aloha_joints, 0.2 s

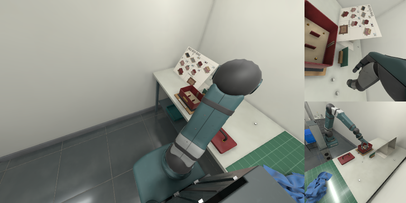R joints 64 21 107 12 -30, 315 -523 157, -22 -24 -95, 77 -64 -2, 15, tips 15 25 124, 15 66 125, 6 43 74. Torso joints 563. Base. Head -23 49. Camera 11 143 712, 60 -25 -76, -39 -92 0
[1.110, 0.371, 1.862, 0.210, -0.530, 0.15, 0.015, 0.025, 0.124, 0.015, 0.066, 0.125, 0.006, 0.043, 0.074, 0.563, 0.000, 0.000, 0.000, -0.397, 0.859]

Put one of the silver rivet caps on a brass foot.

[1.198, 0.413, 1.797, 0.249, -0.447, 0.12, 0.015, 0.026, 0.124, 0.015, 0.065, 0.125, 0.006, 0.044, 0.074, 0.563, 0.000, 0.000, 0.000, -0.397, 0.859]
